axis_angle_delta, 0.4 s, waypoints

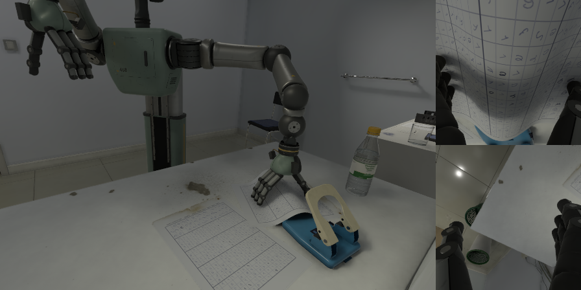R 554 79 1175, 0 0 -100, 0 100 0, 126, tips 0 -75 145, 23 74 147, 0 74 147, -23 74 147. L 354 665 818, 9 2 -100, -48 88 -2, 126, tips 0 91 135, 23 -87 139, 0 -86 139, -23 -86 140. Camera 997 614 1206, -91 -24 -34, -27 96 5

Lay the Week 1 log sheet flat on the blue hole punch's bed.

right position: 0.0 0.1 -0.1; rotation: -0.87 0.41 0.27 0.1
left position: 2.0 1.6 -0.3; rotation: 0.01 -0.99 -0.14 1.7; thumb: 0.0 -0.2 0.1; index: 0.0 0.0 0.0; middle: 0.0 -0.1 0.0; ring: 0.0 -0.1 -0.1
